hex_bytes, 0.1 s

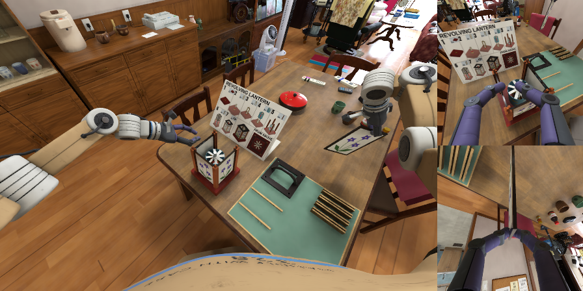R 571 454 434, 56 83 5, 11 -13 99, 0, tips 0 -6 145, 0 8 146. L -91 483 437, 75 55 37, 44 0 -90, 16, tips 0 17 146, 0 -16 147. Base. Head -9 51. Camera 1506, 0 78 63, 100 0 0

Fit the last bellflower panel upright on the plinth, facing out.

80A90175D714857730FFF800800800800800800800800800800800800DEC800800800800800800800800800800800
